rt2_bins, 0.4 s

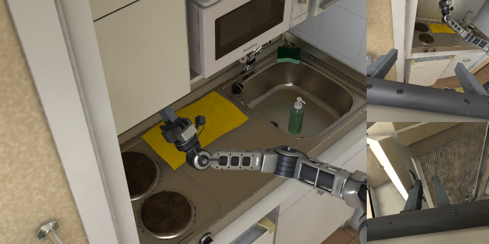R 649 -378 1322, 52 -28 81, 58 -58 -57, 22. L 436 330 1296, 34 -88 -34, -93 -37 3, 110. Camera 433 651 2306, 10 -69 -71, -99 -10 -5

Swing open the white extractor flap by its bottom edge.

0 93 163 132 134 133 128 204 128 128 128 128 128 128 0
